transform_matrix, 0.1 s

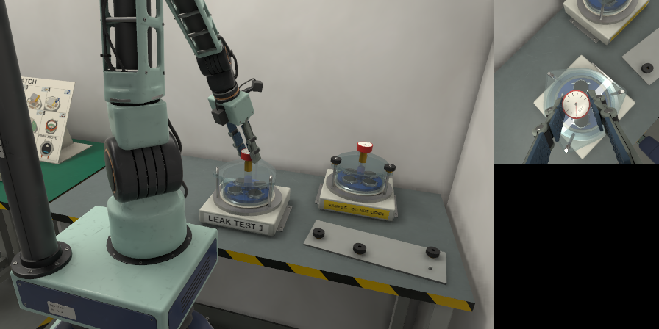R 446 -61 1038, 34 -21 -92, -52 -85 0, 42. Base. Camera -475 -323 1437, 87 25 -41, 29 -96 3
matrix: 0.779 -0.523 0.345 0.446 -0.481 -0.852 -0.207 -0.061 0.402 -0.005 -0.916 1.038; gripper: 0.042
base: 0.000 0.000 0.000

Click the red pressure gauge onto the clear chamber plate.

matrix: 0.779 -0.523 0.346 0.446 -0.481 -0.852 -0.207 -0.061 0.403 -0.005 -0.915 1.035; gripper: 0.032
